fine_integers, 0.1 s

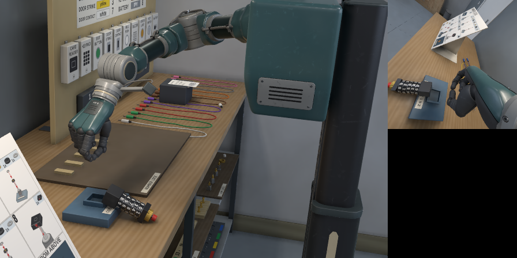R 444 15 127, 2 2 -100, 26 97 2, 0, tips 17 37 104, 20 53 107, 7 45 62, -10 43 55, -22 42 50. Base. Camera 16 1088 605, 17 -93 -32, -98 -20 6
44415,1515,12729,4109,30985,305,0,1714,3698,10429,1990,5278,10657,687,4502,6209,-991,4299,5518,-2226,4216,5047,0,0,0

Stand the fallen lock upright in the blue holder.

44417,1517,12759,4109,31000,293,24,1914,5098,9729,2290,4078,9857,687,4427,6597,-991,4199,5718,-2225,4116,5147,7,7,1
